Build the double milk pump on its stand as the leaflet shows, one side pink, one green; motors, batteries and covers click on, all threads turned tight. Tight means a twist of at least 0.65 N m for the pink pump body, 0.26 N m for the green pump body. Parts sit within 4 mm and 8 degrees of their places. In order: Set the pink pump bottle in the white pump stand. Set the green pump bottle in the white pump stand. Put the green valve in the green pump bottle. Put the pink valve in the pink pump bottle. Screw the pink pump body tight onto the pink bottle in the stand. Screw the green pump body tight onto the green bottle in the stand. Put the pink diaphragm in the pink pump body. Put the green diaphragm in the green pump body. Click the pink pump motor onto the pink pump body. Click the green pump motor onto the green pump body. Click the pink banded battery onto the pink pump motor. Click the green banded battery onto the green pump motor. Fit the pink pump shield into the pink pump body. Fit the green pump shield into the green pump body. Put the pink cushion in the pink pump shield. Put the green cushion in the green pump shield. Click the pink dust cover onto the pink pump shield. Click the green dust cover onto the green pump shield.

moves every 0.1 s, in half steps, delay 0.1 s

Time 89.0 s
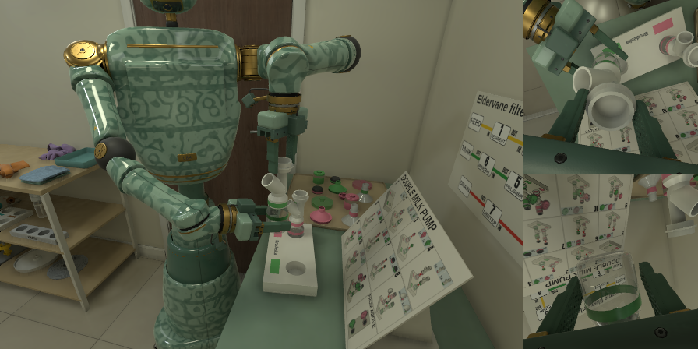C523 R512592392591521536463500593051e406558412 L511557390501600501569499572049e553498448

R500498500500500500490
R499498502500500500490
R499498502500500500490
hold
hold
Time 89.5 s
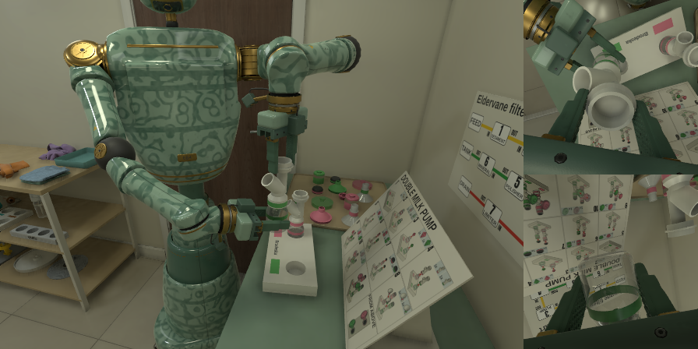C523 R512592392591521536463500593050e406558412 L511557390501600501569499572049e553498448

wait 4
R500498500
hold
hold
L500500500500522500500
L501500498500550500500
L501500496500576500500
L500500494500592500500
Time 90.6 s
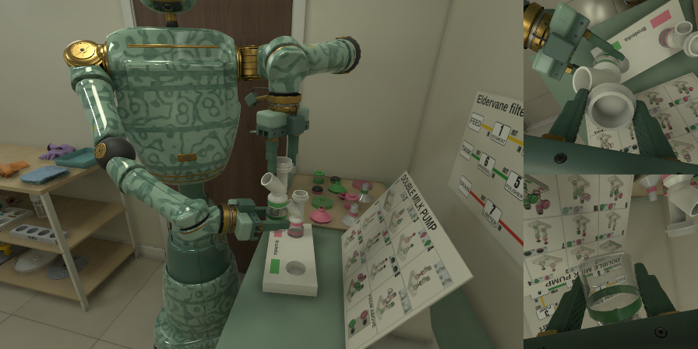C523 R512592392591521536463500593050e406558412 L511557390501600501585499553049e553501448

L497500495500600500500
L497500495500604500500
L497500495500604500500
L497500495500602500500e497536497
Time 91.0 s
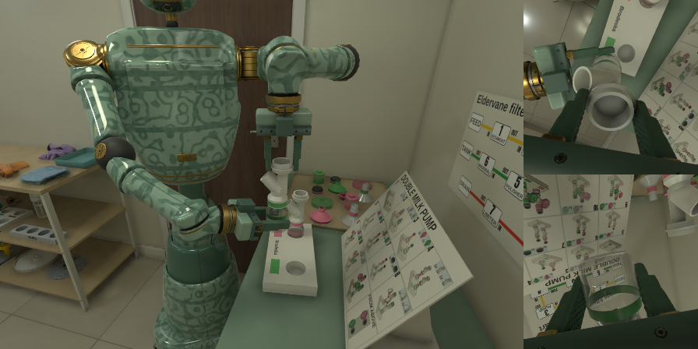C523 R512592392591521536463501593050e406558412 L510557388501600500598499481049e552506447

L495500496500602500500
L494500498500604500500
L493500499498604499500
L493500499498602499500
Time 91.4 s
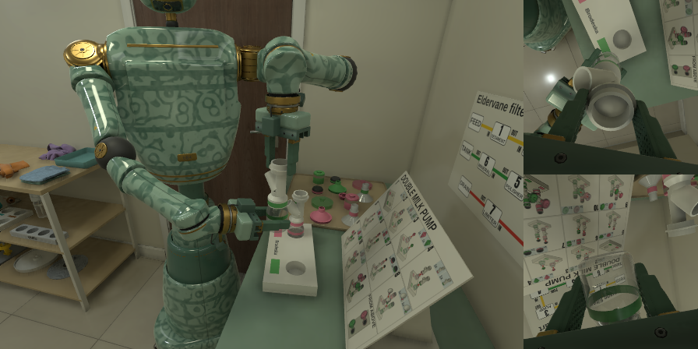C523 R512592392591521536463501593050e406557412 L509557388500600500558499418049e551513446

L494500500498602499500
L493500502497602500500
L495498503497602500500e494534500
L493498505497604500500
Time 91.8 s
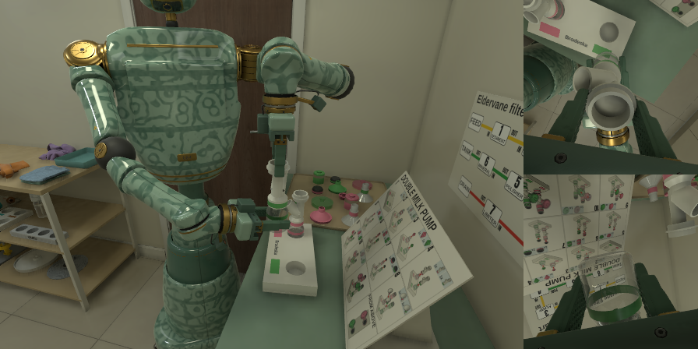C523 R512592392591521535463501593050e406558412 L508557388500600499486499401049e550518446

L493500505497604500500
L495498506497602500500
L498498506497602500500
L499498507497602500500
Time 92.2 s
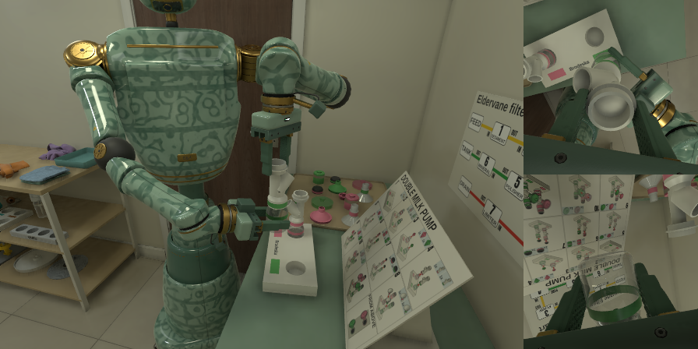C523 R512592392591521535463501593050e406558412 L507557389499600499421499439049e549524446

L499500507497602500500e500510503
L499500507497598500500
L500498506498576499500e502500501
L502498504498552499500
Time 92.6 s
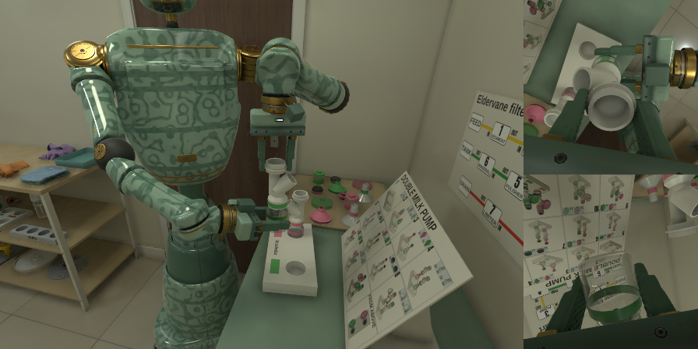C523 R512592392591521535464501593050e405558412 L507557390498600500400499507049e549526446

L503498503498538499500e502496501
L502498501498536499500
L502498501498526499500
L499498502498518499500
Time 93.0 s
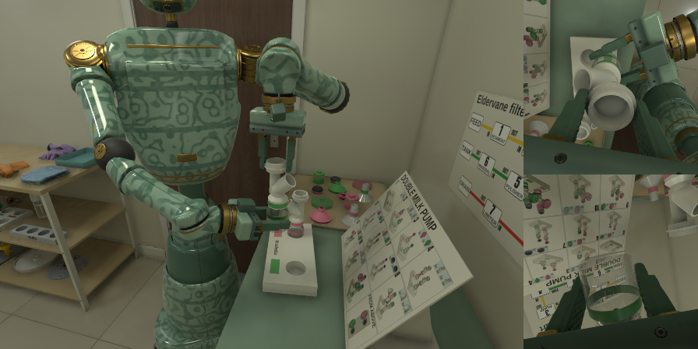C523 R512592392591521535464501593050e406558412 L507557391498600500406498535049e549526446

L500498500498514499500
L502498501498512499500e501492498
L502498501498512499500
L500498503498514499500
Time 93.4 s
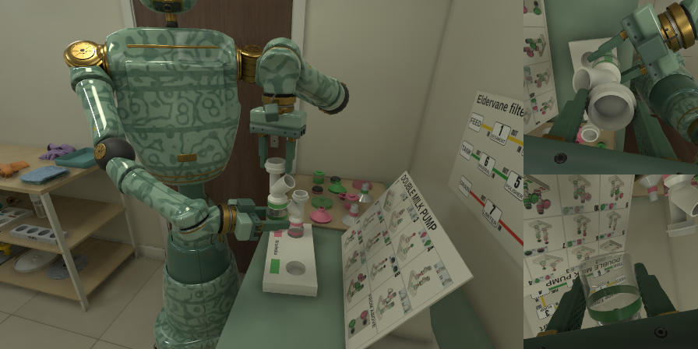C523 R512592392591521535464501593050e406558412 L507557391498600500410498544049e549526447

L502498501498522499500
L502498501498532499500e503496503
L502498501498538499500
L502498501498536499500e503494500
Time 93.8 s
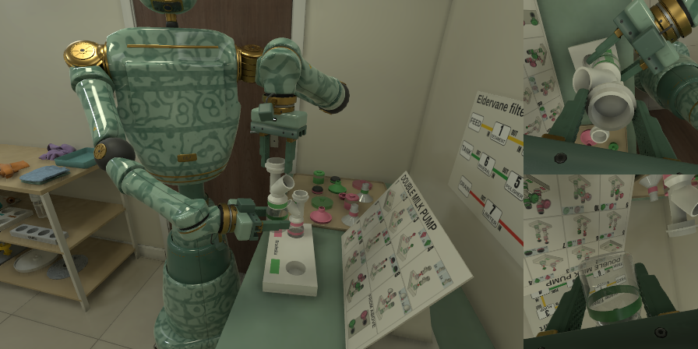C523 R512592392591521535464501593051e406558412 L508557391498600500420499559049e549525447

L502498501498528499500
R499498502500498500500 L499498502498498499500e498500499
hold
hold
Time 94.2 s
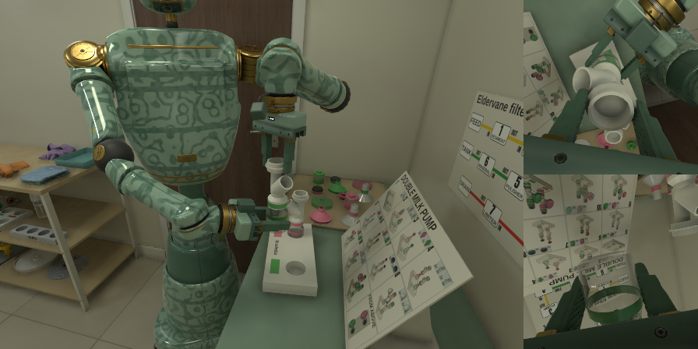C523 R512592392591521535464500593052e406558412 L507557391499600500425499567049e549525447

hold
hold
L500500500498504499500
L502500501498510499500
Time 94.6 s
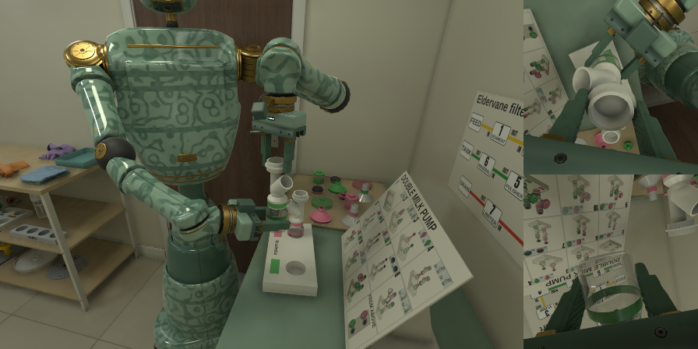C523 R512592391591521535464500593052e406558412 L508557391499600500426499567049e549525447

hold
L499500502500506500500
hold
L499498502501506498500
hold
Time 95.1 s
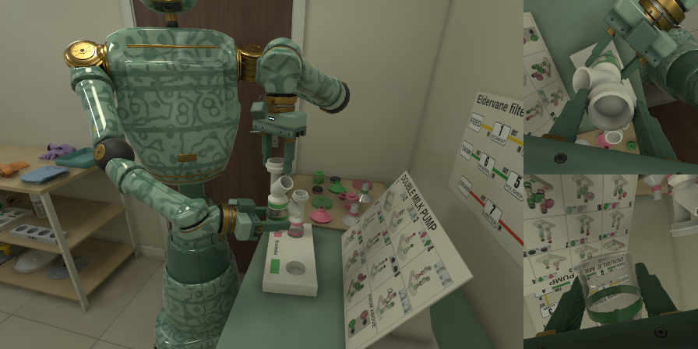C523 R512592391592521533466501594052e405559412 L508557391499600500427499568049e549526447

hold
R497500503500496500528
hold
L500498500502506501500
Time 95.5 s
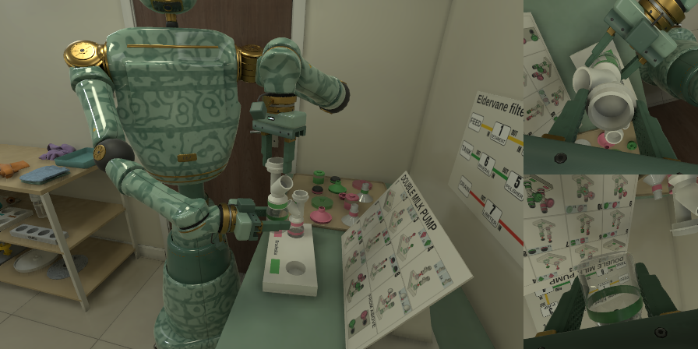C523 R512592391592521533466501594070e405559412 L508557391499600500428499570049e549526447

L500498500
R499498502 L502500501500498500500
R491496498
R480494493 L499498502
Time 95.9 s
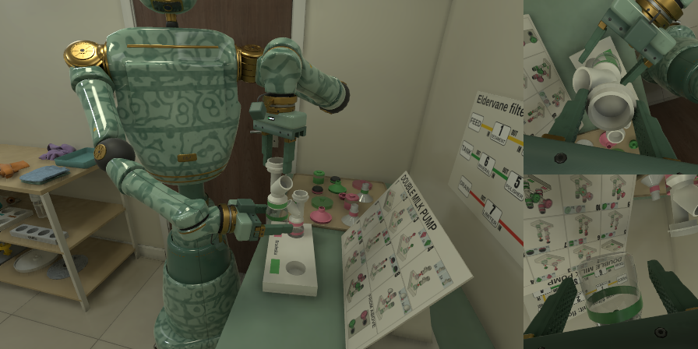C523 R512592391592521534465501594080e405559412 L508557391499600500429499570049e549526447

R464490487
R450488481 L498498499500496500500
R437482478498498506500 L503500497499482502500
R427478480494494516500 L507504495497464500500
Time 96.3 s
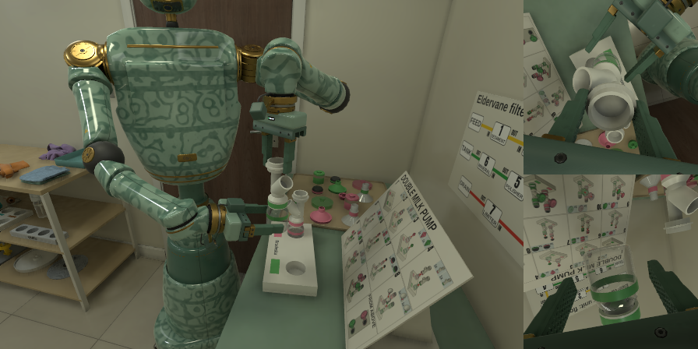C523 R504590388591522534465501594080e393560408 L508557391498600500427499568049e549525447

R411472482488488529500 L514510496496438502500
R394470483482484540500 L517516496495416503500
R381472483477482546500 L518520497496406502500e513504519
R374474482476482550500 L518524500497402503500
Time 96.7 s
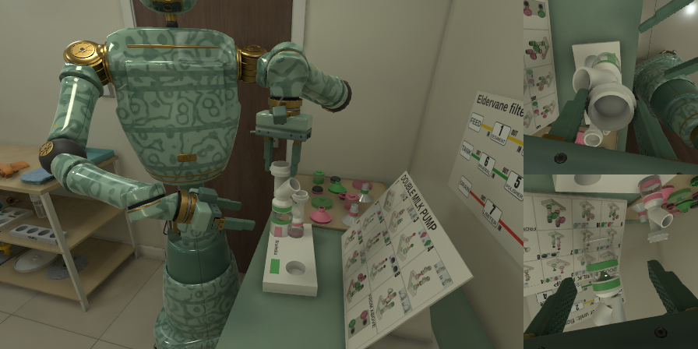C523 R483584384581546538457502590080e373549396 L511560390497600496403498524049e552525450

R368474479473482550500 L517524501499400504500
R366474478470480551500 L519524503500398506500
R365474480468480549500 L517524504502398504500
R365474477468480549500 L517526504502398504500
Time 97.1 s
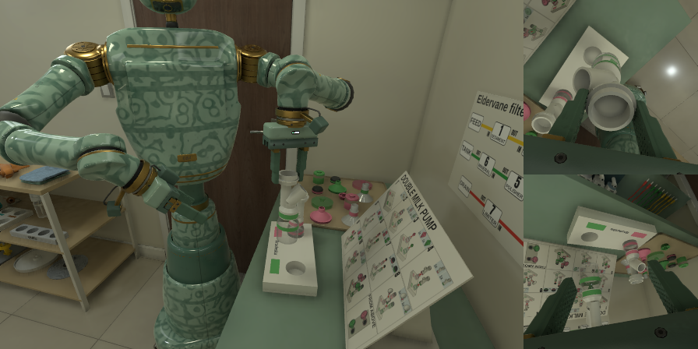C523 R455578379553578533445502584080e358531388 L515566390497600494413495451049e555525454

R365474477467480548500 L516526503502400504500
R366474475465480547500 L516526503503400503500
R369476475464482543500 L515524505505400504500
R379480476466484540500 L515524505503400503500
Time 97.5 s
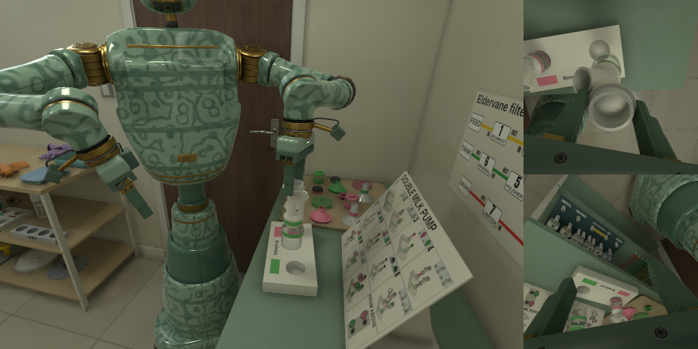C523 R427573374520597515434502575080e346516388 L519572390498600495470494405049e556523456

R411490482475488529500 L515526505503398503500
R447500489484492518500 L513528503503398503500
R477502493 L513528503503398503500
R494500498498498506500 L513526503503398503500
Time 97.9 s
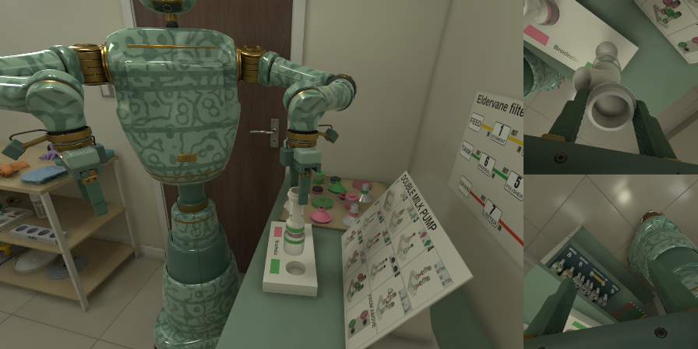C523 R411572371503600500428502569080e340512390 L522578391499600496544497410049e557523457

L512526505504400501500
L510526506503400500500
L509526505503400500500
L510526503503406500500
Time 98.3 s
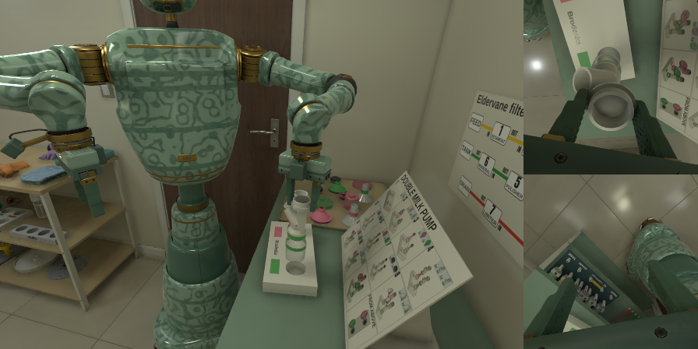C523 R411572371501600499428501569080e341511390 L524584392500600498593499464049e557523457

L506520502501428498500
L502514504501452498500
L500506503500476500500
L499502502500492500500
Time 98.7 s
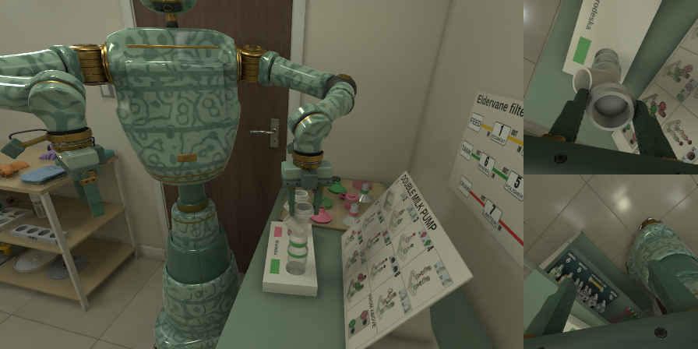C523 R411572371501600499428501569080e341511390 L525588392501600500599499511049e557523457

hold
hold
L499502502500498500500
L499506502503496500500
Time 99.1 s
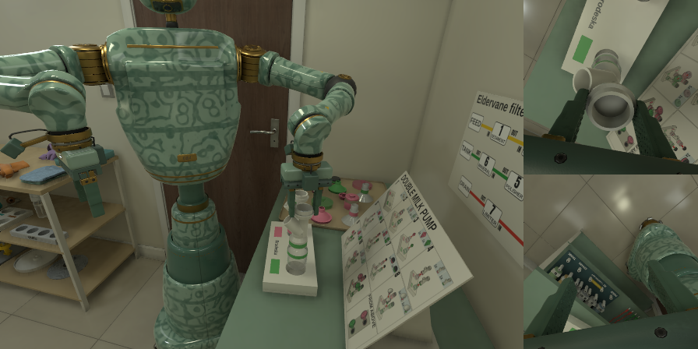C523 R411572371501600499428501569080e341511390 L525588392501600500599499513049e557523457

L499512502503496500500
L499514502
L499516502
L499516502
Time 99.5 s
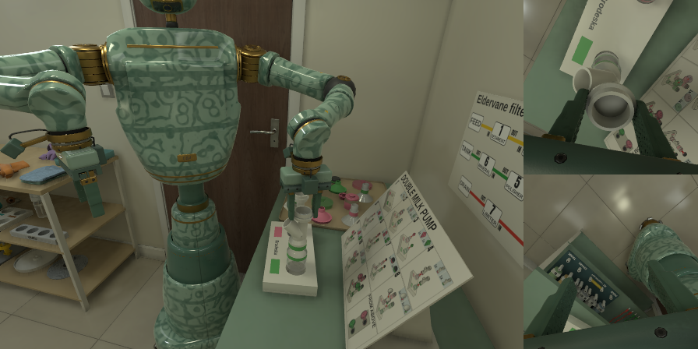C523 R411572371501600499428501569080e341511390 L525591392501600501599499515049e556525456

L499518502
L499518502
L500518500
L500520500
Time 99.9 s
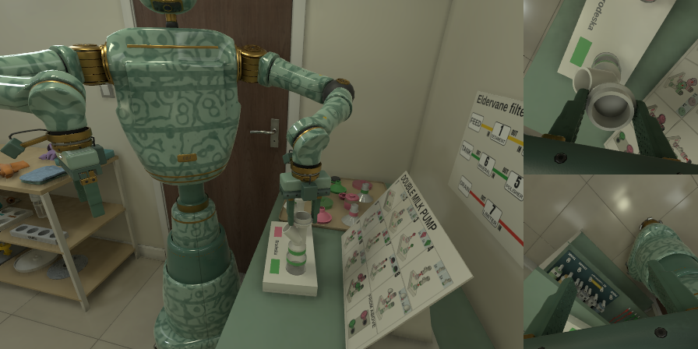C523 R411572371501600499428501569080e341511390 L525595392501600501599499515049e555527456

L499520502
L500518503
hold
hold
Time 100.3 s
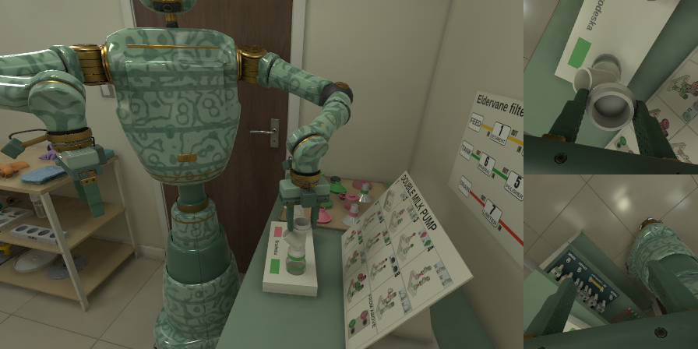C523 R411572371501600499428501569080e341511390 L525600392501600501599499515049e554529456

hold
L500500500500500500519
hold
hold
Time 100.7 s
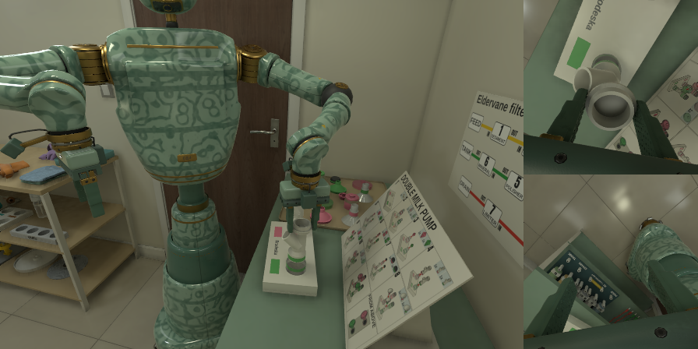C523 R411572371501600499428501569080e341511390 L525600392501600501599499515068e554529456

hold
L499494502
L499484502
L500466503
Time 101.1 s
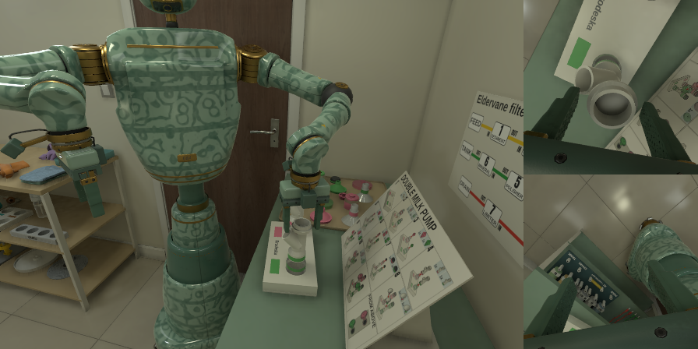C523 R411572371501600499428501569080e341511390 L525598392501600501599499515068e555528456

L500448503497496500500
L514444517496494505500
L537454542496490507500
L561474567495488509500
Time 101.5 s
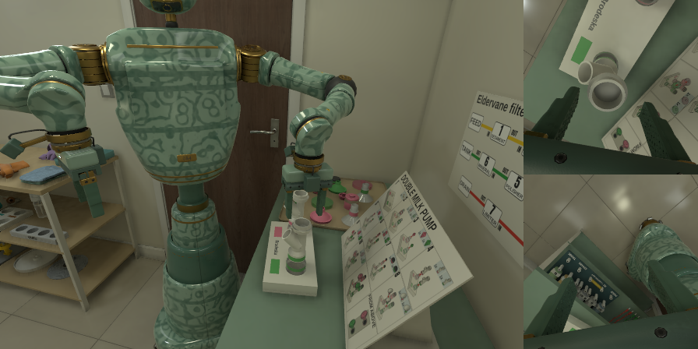C523 R410572371501600499428501569080e341511390 L529588396499600499598502519068e560523463

L574496586498486509500
L579512596501488508500
L575520600502488507500
L571524602502488507500
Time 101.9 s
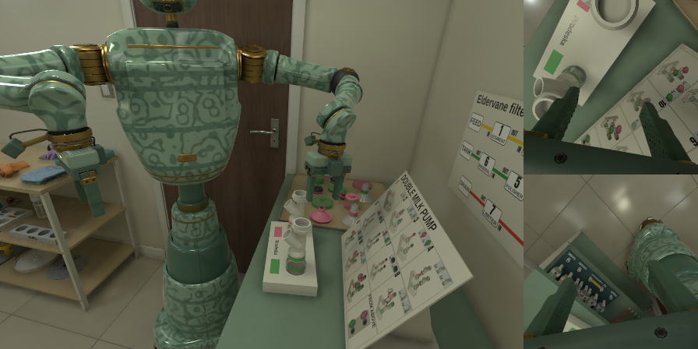C523 R411572371501600499428501569080e341511390 L545590416493600497595508529068e567518486

L569526604503488505500
L567528607506490505500
L564530610506490502500
L560530612506490502500
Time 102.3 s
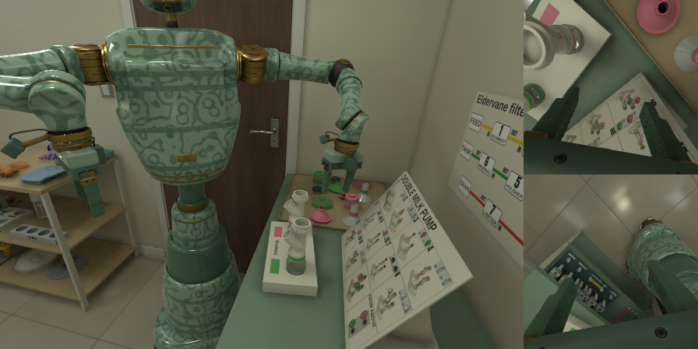C523 R411572371501600499428501569080e341511390 L559596439489599499593510537068e567511506

L556530613504492501500
L553532614506492500500
L550534614504492498500
L549536612503492497500
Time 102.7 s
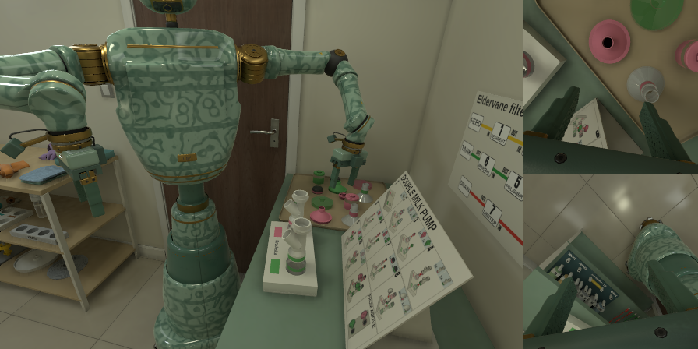C523 R411572371501600499428501569080e341511390 L571603463489599501590509543068e564503518

L546538615504492495500
L543540616502492494500
L540544613501492493500
L539552609499492492500
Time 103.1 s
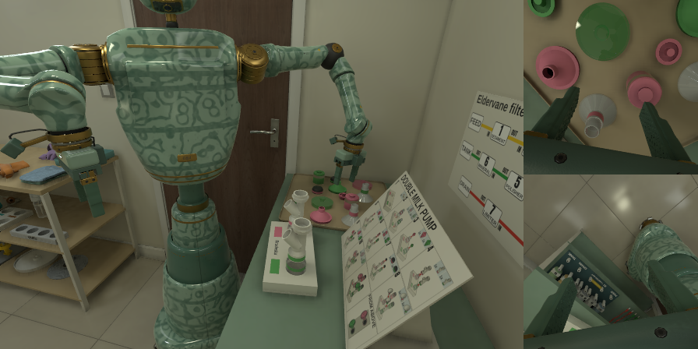C523 R411572371501600499428501569080e341511390 L580613488493600502588505548068e562499523

L538560601498492490500
L531558581498494490500
L521548552499496492500
L512532526500498494500
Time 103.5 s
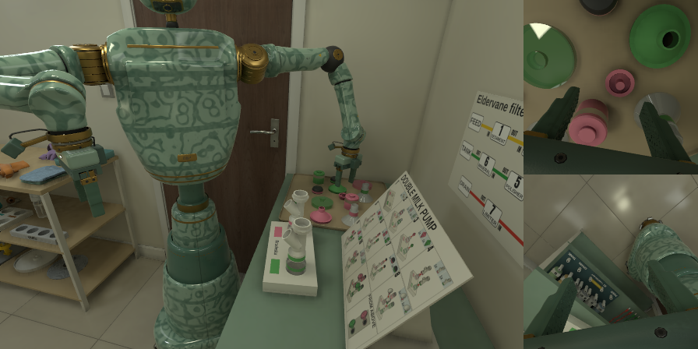C523 R411572371501600499428501569080e341511390 L587625505499600500585501552068e563503521

L505514510
hold
hold
L501520498500500500460
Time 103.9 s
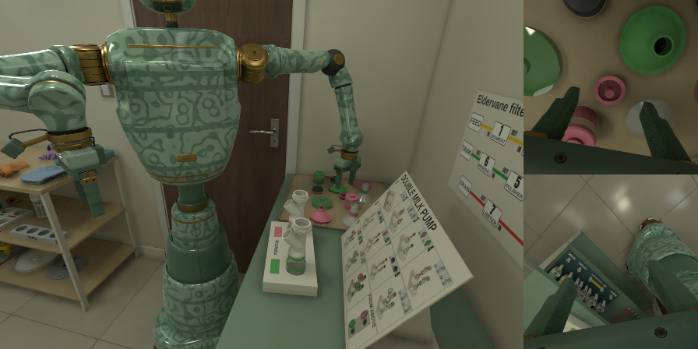C523 R411572371501600499428501569080e341511390 L588627506500600500585500552068e564505521

L503542497
L502546494498500499500
L503536497
L502520501
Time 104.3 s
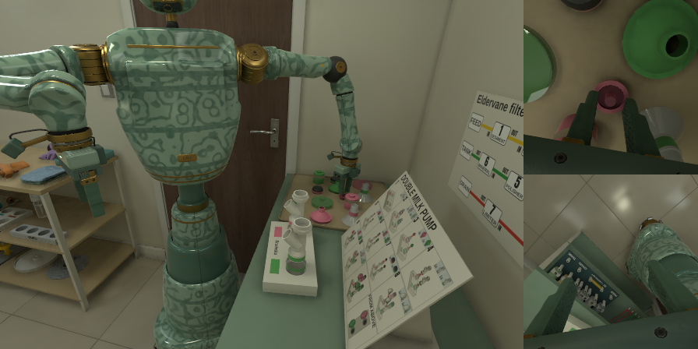C523 R411572371501600499428501569080e341511390 L588635505500600500585500552028e565512515

hold
hold
hold
L500500500500500500479
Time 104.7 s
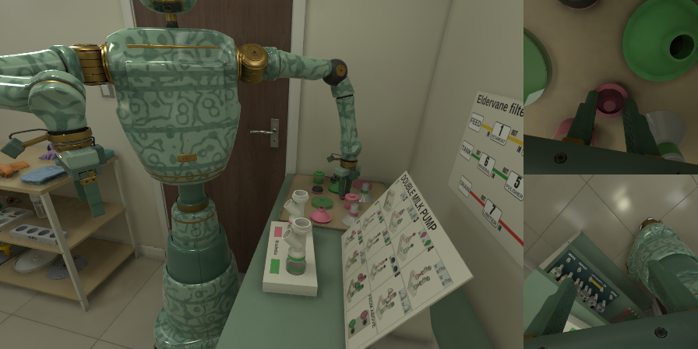C523 R411572371501600499428501569080e341511390 L588636505500600500585500552028e565513514

hold
hold
hold
L497498500500500500497
hold
